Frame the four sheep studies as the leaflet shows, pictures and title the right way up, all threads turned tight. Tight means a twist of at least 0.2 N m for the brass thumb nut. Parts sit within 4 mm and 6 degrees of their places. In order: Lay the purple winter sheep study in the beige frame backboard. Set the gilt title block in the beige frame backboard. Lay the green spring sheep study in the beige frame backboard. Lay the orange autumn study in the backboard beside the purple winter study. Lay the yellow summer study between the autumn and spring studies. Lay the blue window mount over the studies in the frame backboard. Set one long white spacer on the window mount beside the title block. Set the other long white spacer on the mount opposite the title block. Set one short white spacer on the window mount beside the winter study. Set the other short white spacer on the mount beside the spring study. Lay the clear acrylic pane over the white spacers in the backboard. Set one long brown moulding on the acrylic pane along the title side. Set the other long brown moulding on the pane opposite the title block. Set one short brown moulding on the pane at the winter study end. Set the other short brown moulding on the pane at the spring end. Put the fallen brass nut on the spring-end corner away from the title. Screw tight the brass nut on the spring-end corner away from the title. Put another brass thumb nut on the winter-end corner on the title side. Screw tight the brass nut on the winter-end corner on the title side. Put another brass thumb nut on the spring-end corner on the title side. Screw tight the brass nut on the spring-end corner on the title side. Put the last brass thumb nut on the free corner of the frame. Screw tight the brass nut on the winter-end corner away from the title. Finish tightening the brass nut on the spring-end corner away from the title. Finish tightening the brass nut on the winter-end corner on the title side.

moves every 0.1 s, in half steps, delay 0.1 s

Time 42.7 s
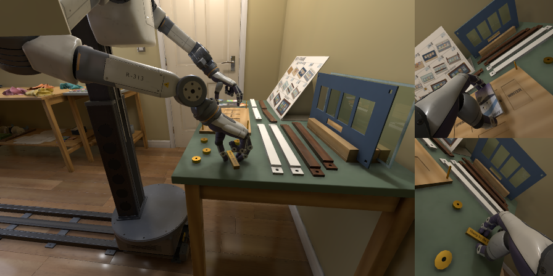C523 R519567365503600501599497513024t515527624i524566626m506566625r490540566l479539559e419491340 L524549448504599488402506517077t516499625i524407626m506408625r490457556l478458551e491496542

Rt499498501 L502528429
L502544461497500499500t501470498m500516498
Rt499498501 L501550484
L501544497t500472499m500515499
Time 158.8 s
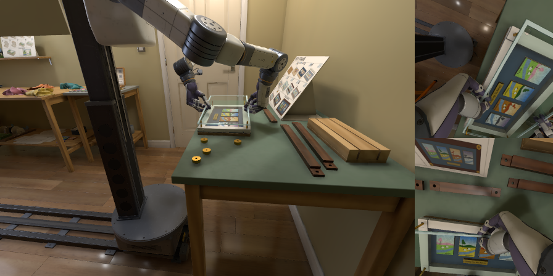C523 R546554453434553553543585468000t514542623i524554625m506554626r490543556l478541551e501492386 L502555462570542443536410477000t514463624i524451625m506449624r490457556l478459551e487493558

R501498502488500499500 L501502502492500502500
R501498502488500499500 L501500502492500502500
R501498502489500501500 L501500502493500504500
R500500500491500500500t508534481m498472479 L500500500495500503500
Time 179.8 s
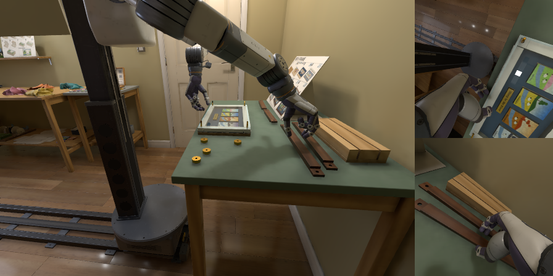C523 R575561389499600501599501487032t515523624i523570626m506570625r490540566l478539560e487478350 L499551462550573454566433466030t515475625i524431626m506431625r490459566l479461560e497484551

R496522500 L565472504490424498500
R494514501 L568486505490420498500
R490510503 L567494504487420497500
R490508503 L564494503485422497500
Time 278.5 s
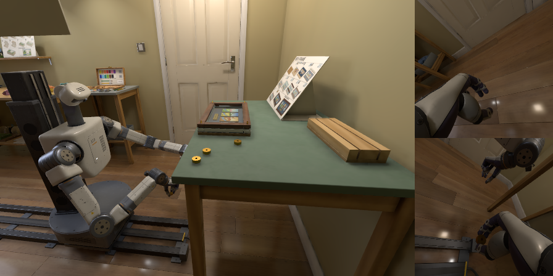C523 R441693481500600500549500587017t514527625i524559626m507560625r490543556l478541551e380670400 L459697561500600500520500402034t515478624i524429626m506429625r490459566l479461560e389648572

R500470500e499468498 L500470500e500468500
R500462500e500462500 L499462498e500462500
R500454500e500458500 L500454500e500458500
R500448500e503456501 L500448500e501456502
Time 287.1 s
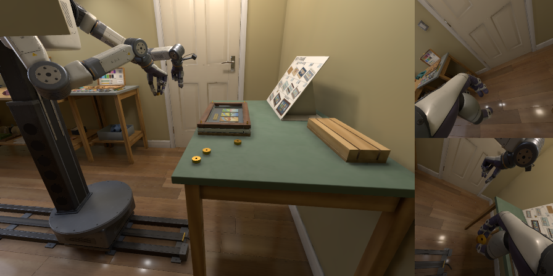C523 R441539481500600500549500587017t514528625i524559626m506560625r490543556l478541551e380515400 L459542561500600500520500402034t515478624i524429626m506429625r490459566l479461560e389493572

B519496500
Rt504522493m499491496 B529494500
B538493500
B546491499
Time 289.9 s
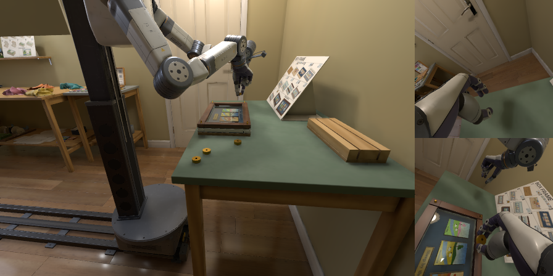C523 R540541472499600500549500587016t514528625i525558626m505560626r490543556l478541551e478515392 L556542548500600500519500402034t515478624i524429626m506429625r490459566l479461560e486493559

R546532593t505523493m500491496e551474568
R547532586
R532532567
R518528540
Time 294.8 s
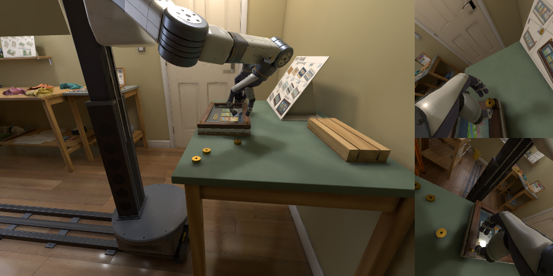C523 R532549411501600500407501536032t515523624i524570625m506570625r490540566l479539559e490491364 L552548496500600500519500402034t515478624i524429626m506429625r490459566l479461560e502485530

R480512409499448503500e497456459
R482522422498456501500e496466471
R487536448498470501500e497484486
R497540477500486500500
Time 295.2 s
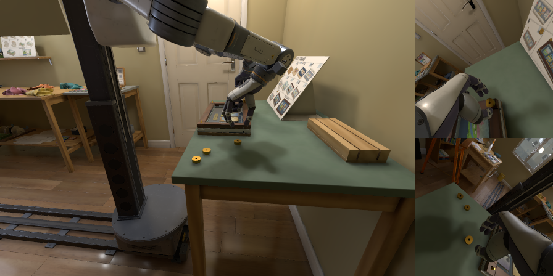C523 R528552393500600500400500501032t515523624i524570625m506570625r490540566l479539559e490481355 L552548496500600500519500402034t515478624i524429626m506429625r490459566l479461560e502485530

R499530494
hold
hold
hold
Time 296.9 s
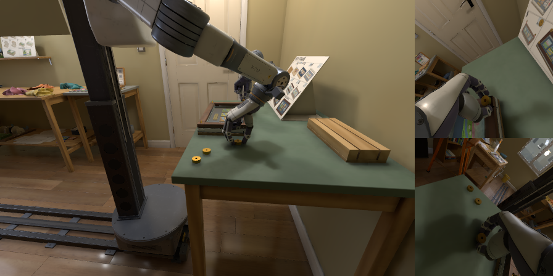C523 R528567392501600500400501498023t515528624i524566625m506565625r490540566l479539559e490486359 L551554496500600500519500402023t515473624i524436626m506434625r490459566l479461560e501488528

Rt500504500i500496500m500495500 Lt501500500i499502499m500505500
R500502500t500504499i500499500m500498499 Lt501495499i499504499m500502499r500500499
R500502500t501511497i499496499m500495498r500500498l500500498 Lt501487496i498507497m500505497r500500497l500500498
Rt502519494i499493498m499492496r500500497 Lt502479493i498511496m500508496
Rt502520493i498492497m499491496l501500497 Lt502479493i498511496r500500497l501500497
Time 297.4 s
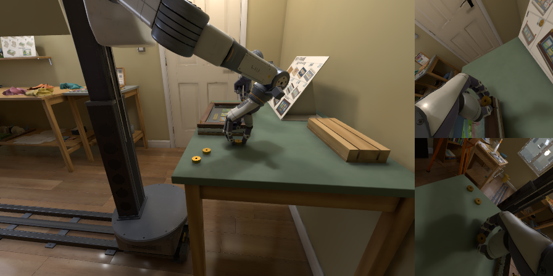C523 R528567392501600500400501498019t515529625i524564625m506563626r490540565l479539559e490486359 L551554496500600500519500402019t515471625i524438626m506437625r490459565l479461559e501488528

R500488500t502520494i498490497m499489496r500500497 L500500500500524500500i498512496m500509496r500500497
R498466501t501519494r500500497l501501498 L500498500500566500500r500500497l501499497e499488550
R498444501l500500498 L500498500500598500500r500500497
R498432501r500500497l500500498 L500498500500608500500r500500497l500500498
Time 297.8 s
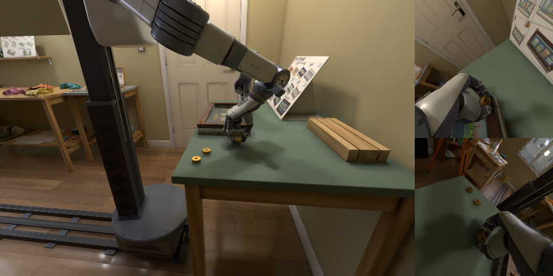C523 R528564392501600500400501498017t516531624i523564625m505562626r490540562l479540556e490485358 L551554496500600500497500400017t515470624i524438626m506437625r490460562l479460556e501487533

R488434511500494500500 L500500500500608500500l500500498e493464587
R468444525500482500500i499490497r500501497l500501498 L500500500500608500500r500499497l500500498
R450462539498472501500e505474488 L500498500500608500500e484456587
R435484554499464503500e511484499 L500498500498608501500l500499498
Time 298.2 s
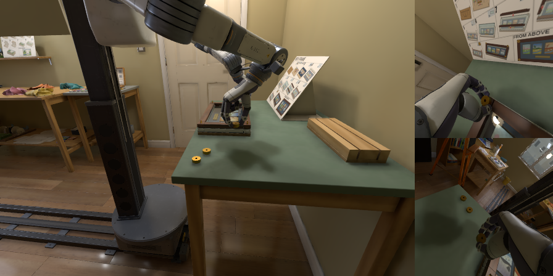C523 R524550395502600500400502492017t515531624i523564625m505562626r491540559l479540554e488480353 L551555496500600501425500433018t515470624i524439626m506437625r490460559l479460553e499480551

R427498560499460503500r499501498l500501498e514494511 L501500502498608501500
R424504562501458502500e518498518 L501500502498608501500r499499499
R427504558501460502500e525494523 L500500500498608501500
R425504559501460502500t500519494r500502499e530500532 L499500498499610503500e509424522
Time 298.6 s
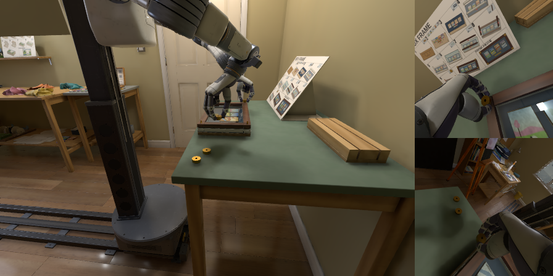C523 R510548407501600500406501465017t515531624i524564625m505562626r490541556l478541551e491477354 L551555496500600501400500507017t515470624i524438626m506437625r490459557l478459552e495470566

R437506548501466502500e524508533 L500498500498586501500r500499499l500499499
R459514530500478500500 L503498501497540499500
R479516515500488500500
R490510507 L502498499500500500500
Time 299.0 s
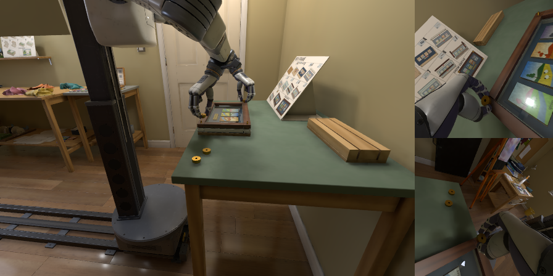C523 R497550417501600500418501443017t514531624i524563625m505562626r490543556l478542551e496479360 L551555496500600500421500561017t515470624i524438626m506437625r490457556l478458551e497458569

hold
R500502500501500502500
R500500500
hold
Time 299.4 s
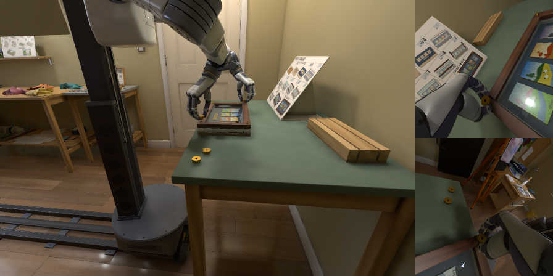C523 R496551418500600500419500441017t514531624i524563625m505562626r490543556l478542551e496480361 L551555496500600500421500561017t515470624i524438626m506437625r490457556l478458551e498458569

hold
Le494508505
Le484528513
Le475544517
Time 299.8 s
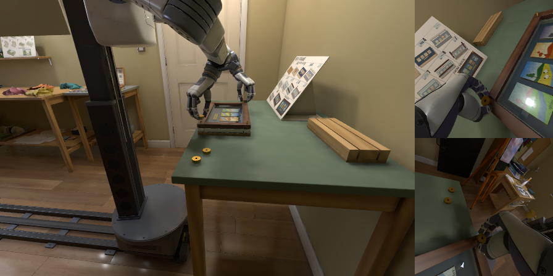C523 R496551418500600500419500441017t514531624i524563625m505562626r490543556l478542551e496480361 L551554496500600500421500561018t515470624i524439626m506438625r490457556l478458551e497458569

Le471550517
Le468552517
Le468554512
Le468554508
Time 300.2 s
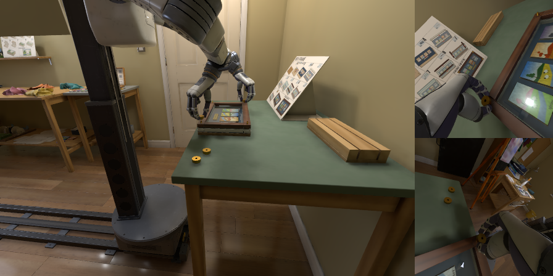C523 R496551418500600500419500441017t514531624i524563625m505562626r490543556l478542551e496480361 L551554496500600500421500561018t515471624i524439626m506438625r490457556l478458551e491469572

Rt503519494m501489495 Le466556504
Le466556500
Le466556495
Le466556491
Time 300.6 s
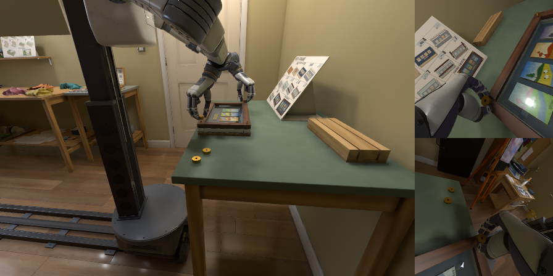C523 R496551418500600500419500441017t515530624i524563625m507562626r490543556l478542551e496480361 L551554496500600500421500561018t515470624i524439626m506438625r490457556l478458551e484481573

Le466556486
Le466556482
Lt500480493m499508497e466558477
Le466556473
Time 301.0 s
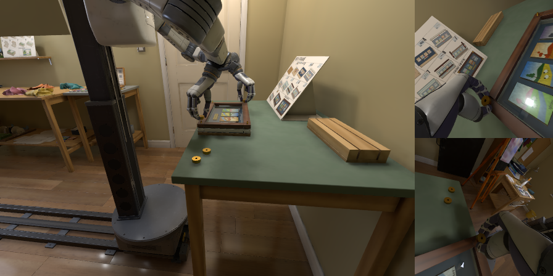C523 R496551418500600500419500441017t515530624i524563625m507562626r490543556l478542551e496479361 L551554496500600500421500561018t515470624i524439626m506438625r490457556l478458551e477493571

Le465554466
Le466554461
L500500500e473544465
Le485522481
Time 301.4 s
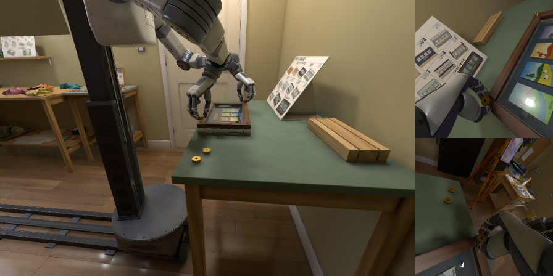C523 R496551418500600500419500441017t515530624i524563625m507562626r490543556l478542551e496480361 L551554496500600500421500561017t515470624i524439626m506438625r490457556l478458551e469505564

hold
hold
L500500500500506500500
R501504502 L500500500500540500500
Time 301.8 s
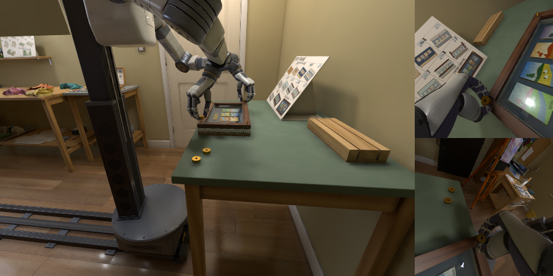C523 R496551418500600500419500441017t515530624i524563625m507562626r490543556l478542551e496480361 L551554496500600500421500562017t515470624i524439626m506438625r490457556l478458551e467507561

R501508502498502501500 L500500500501578502500
R501508502 L501500502501594502500e555462497
R500508500500500500500 L501500502498598501500
R500506500 L501500502498600501500
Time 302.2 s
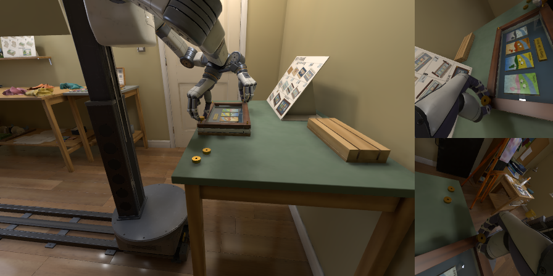C523 R496553418500600500419500442017t515530624i524563625m507562626r490543556l478542551e496480362 L551555496500600501465499594017t514470624i524438626m506438625r490457556l478458551e475501562

R500506500 L500500500498592501500
L502498499498558501500
hold
L500498500500504500500
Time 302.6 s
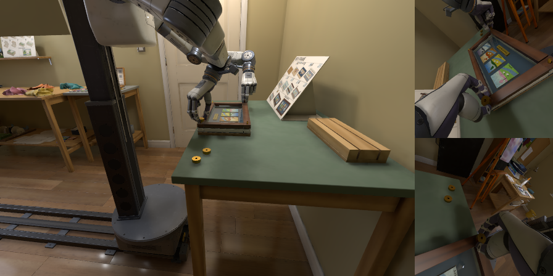C523 R496554418500600500419500442017t515530624i524563625m507562626r490543556l478542551e496481362 L551554496500600500517500599017t515470624i524438626m506438625r490457556l478458551e486496554

hold
hold
R501502497 L500500500503540501500
R499502498500508500500 L500500500503580501500
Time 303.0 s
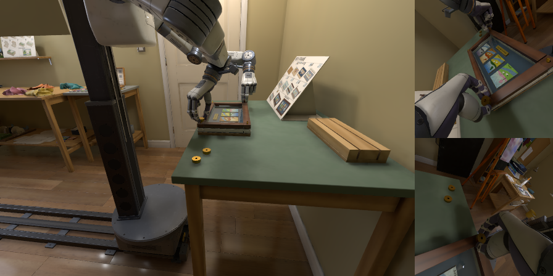C523 R496554418500600500419500442017t515530624i524563625m507562626r490543556l478542551e496481362 L551555496500600500521500598017t515470624i524438626m506437625r490457556l478458551e487496554

R501504497500546500500 L502500499501596502500
R501502497500586500500 L502500499501600502500
R499500498500606500500 L501498497500600500500
R499500498500610500500 L499498498500598500500
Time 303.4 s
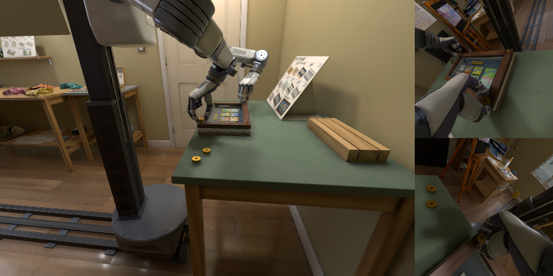C523 R496554418500600499402500480018t515530624i524563625m507562626r490543556l478542551e492481358 L551555496500600500579500561017t514470624i524438626m506437625r490457556l478458551e499487537

R499500498502610499500 L499500498503598501500
R499500498502610499500e432478434 L499498498503592501500e520460413
R499500498502612499500 L499498498503560501500
R497500499500612500500 L500498500
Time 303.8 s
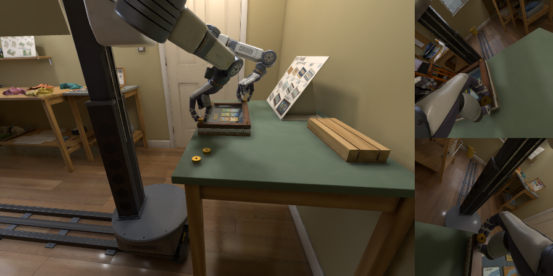C523 R496554418500600499417500556017t514530624i524563625m507562625r490543556l478542551e480479345 L551555496500600500600500499017t515470624i524438626m506438625r490457556l478458551e506479517

R497500499499612498500 L500498500500504500500
R497500499501610497500
R497500499502598499500
R497500499502584499500
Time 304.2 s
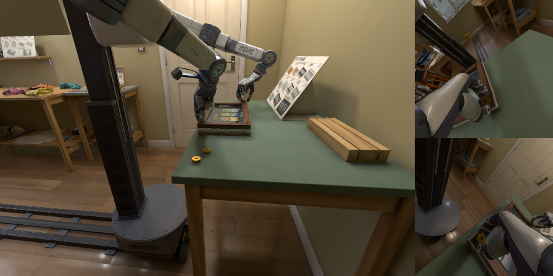C523 R496554418500600499483501599017t514530624i524563625m507562625r490543556l478542551e464473334 L551555496500600500600500494017t515470624i524438626m506438625r490457556l478458551e506478514

R498500501502576499500t504520493e451494483
R496500502502572499500e443514489
R496500502502572499500
R496500502499572498500e445532502
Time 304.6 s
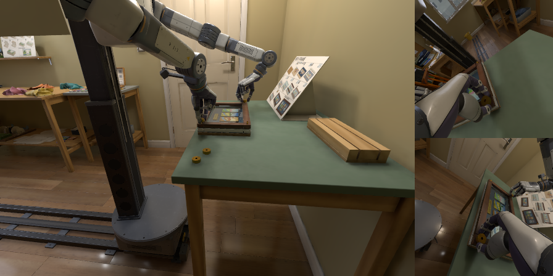C523 R496554418500600499538501592017t514530624i524563625m507562625r490543556l478542551e453471330 L551555496500600500600500494017t515470624i524438626m506438625r490457556l478458551e506478514

R496500502499578498500
R497500504502586499500
R497500504502594499500
R499498503499602498500
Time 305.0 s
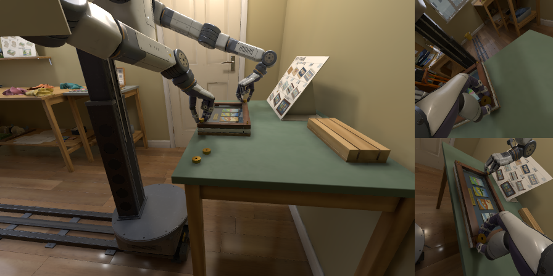C523 R496554418499600500583501555018t514530624i524562625m507562625r490543556l478542551e442480332 L551555496500600500600500494017t515470624i524438626m506438625r490457556l478458551e506478514

R499498503499608498500t505520493m498489495
R499498503499610498500e431626615
R499498503499610498500
R501498502499612498500e464608652
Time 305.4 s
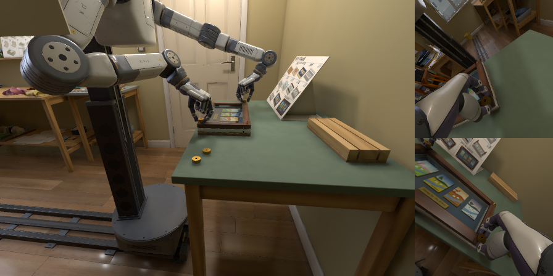C523 R496554418500600500598500481017t515530624i524562625m505561625r490543556l478542551e426503349 L551555496500600500600500494017t515470624i524438626m506438625r490457556l478458551e506478514

R499498503498588501500m500491496
R499498503498544501500
L499498498
R501498502
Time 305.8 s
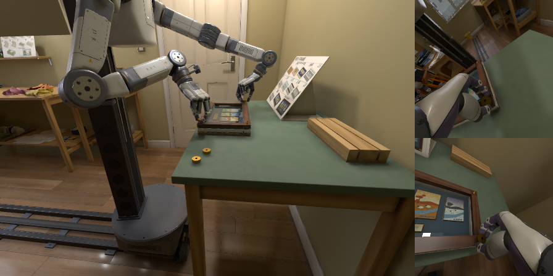C523 R495554418500600500577500436017t516530624i524563625m505561625r490543556l478542551e421519372 L551555496499600500600501494017t515470624i524438626m506438625r490457556l478458551e506478514

hold
R501498502500498500500t501510498i499495499m500495498 L500498500500498500500t500490497i499506498m500504498
R500498500500492500500t501500500i500501500m500499500 L499498498500492500500t500499500i500500501m500501500
R500498500500466500500t500498500i500502500m500502500 L499498498500468500500t500502500i500498500m500498500
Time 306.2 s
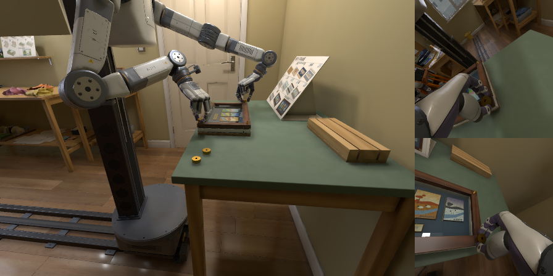C523 R496554418500600500577500437018t515529624i524563625m505562625r490543556l478542551e421519372 L551555496499600500600501496018t515471624i524438626m506437625r490457556l478458551e506478515

R501496502500428500500t500496500i500504500m500504500e517442399 L499496498499428498500t500504500i500496500m500496500
R500496500500404500500t500494500i500507500m500509500r500499502l500499501 L499498498499402498500t500507500i500490499m500492500r500501502l500501501
R500498500500394500500t499493500m501509500r500496503l501497503 L500498504500392500500t501507500i499491499r500503503l501503503e469532624
R498500501501392502500t499496500m501506500r500499505l501498505 L499500503500390500500t501503500i500495499r500502506l500501504
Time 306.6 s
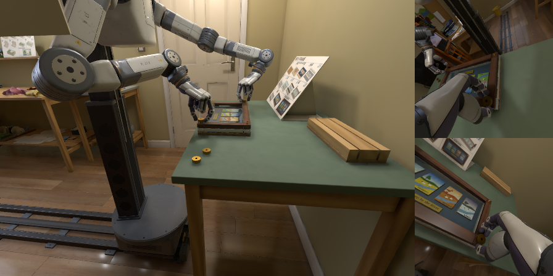C523 R496554418500600499599500485029t516524624i524569625m505568625r490542557l478541551e424508355 L551554496500600501588500548030t514477624i524431626m506431625r490458557l478459551e505481528

R498500501501392502500t499499500m501501500r500499504 L499500503499390498500i500499500m501499500r500501504l500501503
R497500499503396501500t500501500r500500507l500500502 L500502500497394499500r500500503l501501506
R499498498503406501500r500499505l500501503 L501500502497402499500t500499500r500500502e437528591
R501498497501414502500r500500504 L500500500499412498500r500500502
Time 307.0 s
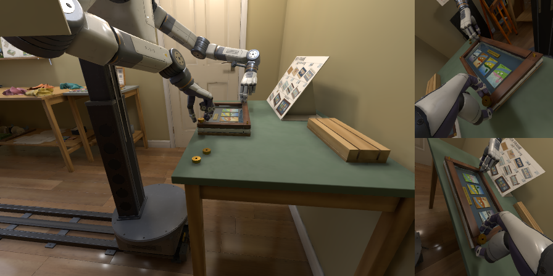C523 R495554418500600499581501559034t515522624i524571625m506571625r490540563l479539556e438484334 L551554496499600501528499596035t515478624i524428625m506429625r490460562l479461557e493489552

R503500496501422502500l500500503 L498500501499420498500r500500502
R504500498503428501500 L497502499499426498500r500500502
R502500499503432501500 L500502500499430498500r500500502
R502498499501430502500 L500500500499430498500r500500502e459518526
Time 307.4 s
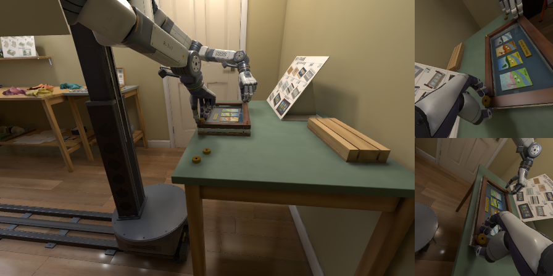C523 R495554418500600499537501593034t515522624i524571625m506571625r490541566l478539559e450472330 L551554496499600501471499596035t515478624i524428625m507429625r490460564l479461559e483492565

R502500499501426502500 L500500500499426498500
R501500502501424502500 L497502499500424500500
R499500503501418502500e549524524 L499502498500418500500
R501498502500412500500 L499500498500410500500
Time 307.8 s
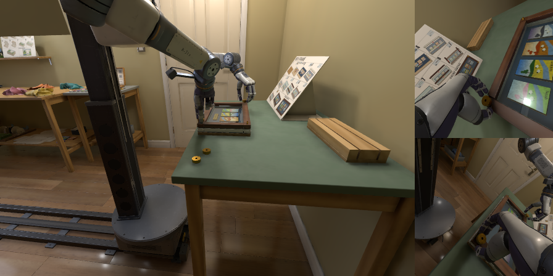C523 R495554418500600499483501599034t515522624i524571625m506571625r490541566l478539559e459473332 L551554496499600501425499566035t515478624i524428625m507429625r490460566l479461559e475496569

R503500501500404500500 L501500497501402497500
R500500500499396503500 L502500499502394499500
R500500500499396503500 L500500500502392499500
R502500499498392501500e572524562 L500500500502390499500
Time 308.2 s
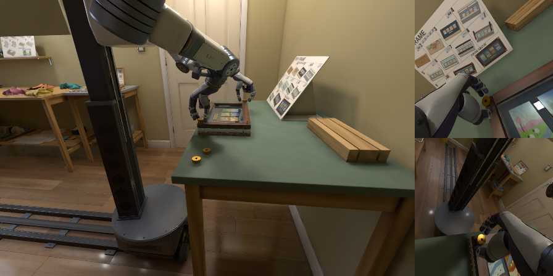C523 R495553418500600500422500563034t515522624i524571625m506571625r490541566l478539559e471480341 L551554496500600500400500499035t515478624i524428625m507429625r490460566l479461559e469508559

R502502499497392499500e575510562 L500502500503390501500
R501502502497394499500 L499502498501392502500
R502502499498394501500 L498504496503392501500e531506385
R500500500498392501500e559496557 L498506496503392501500
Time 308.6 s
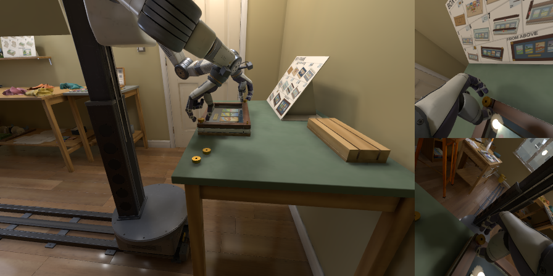C523 R495554418500600501401500490034t515522624i524571625m506571625r490541566l478539559e486483353 L552554496500600499431499428034t515478624i524428625m507429625r490460566l479461559e471516536

R501500502497392499500e567472555 L496504497503422501500
R504500503499392498500e577446562 L496502497502466504500
R501502502499394498500e577430566
R500502500497394499500e561444561
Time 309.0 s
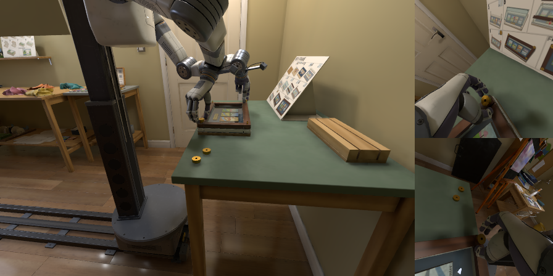C523 R496554418500600501438501422034t515522624i524571625m506571625r490541566l478539559e500478365 L551554496500600500469500405034t515478624i524428625m507429625r490460566l479461559e476514520

R499502498498424501500
R499502498498470501500
R501502497500494500500
hold
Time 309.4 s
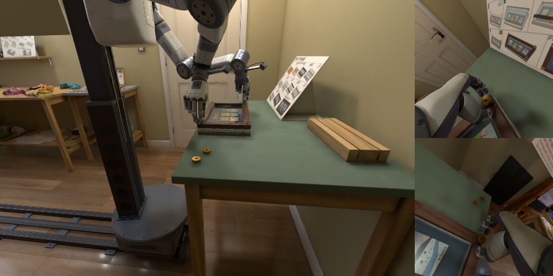C523 R495554418500600499477500403034t515522624i524571625m506571625r490541566l478539559e508470373 L551554496500600500469500405034t515478624i524428625m507429625r490460566l479461559e476514520

Rt500502500i500498500m500497500 Lt500498500i500503500m500503500
Rt500505500i500495500m500495500 Lt500496500i500505500m500505500
Rm500495500 Lt500496500i500505500m500505500
Rt500504500i500495500m500495500 Lt500496500i500505500m500505500
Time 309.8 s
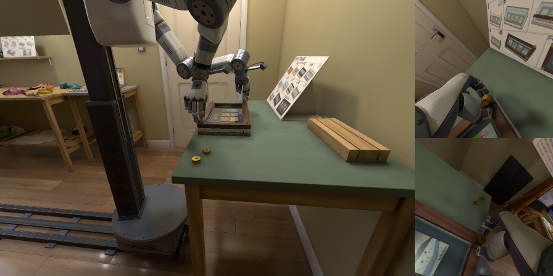C523 R496554418500600500477500403028t515525624i524568625m506568625r490541566l478539559e508470373 L551554496500600500469500405028t515475624i524432625m507432625r490460566l479461559e476514520

R500500500t500504500i500495500m500495500 Lt500496500i500505500m500505500
Rt500501500i500495500m500495500 Li500505500m500505500
Rt500499500i500495500m500494500 Lt500496500i500501500m500500499
Rt500502499i500499499m500498499 Lt500496499i499503499m500503498
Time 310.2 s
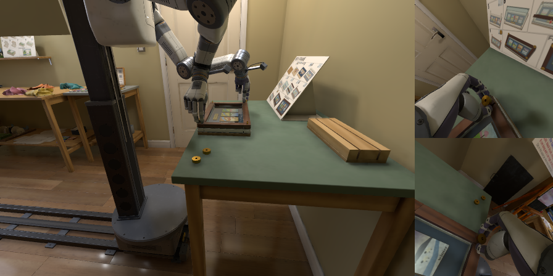C523 R496554418500600500477500403021t515527625i524563626m506563626r490541566l478539559e508470373 L551554496500600500469500405021t515472624i524436626m507436626r490460566l479461559e476514520

Rt501510498i499496499m500496498r500500499l501500499 Lt501488497i499506498m499506497r500500498l500499498
Rt501519495i499494498m500493496r500500497l501500497 Lt501482494i498511497m499511496r500500497l501500497
R501500502500502500500t502521494i498491498m500491496 Lt501486496i498509497m499509497
R500500500500532500500i498491497r500500497 L500500500500532500500t500488497i499507498m500507498r500500497l501500497
